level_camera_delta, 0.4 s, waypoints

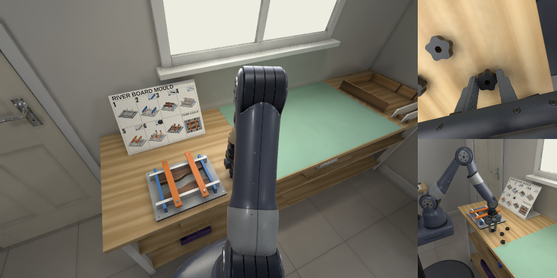R 111 728 495, 0 100 0, 28 0 -96, 31. Base. Camera 1524, 0 71 71, 100 0 0

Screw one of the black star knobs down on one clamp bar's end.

R496441497500496501470 B500500500
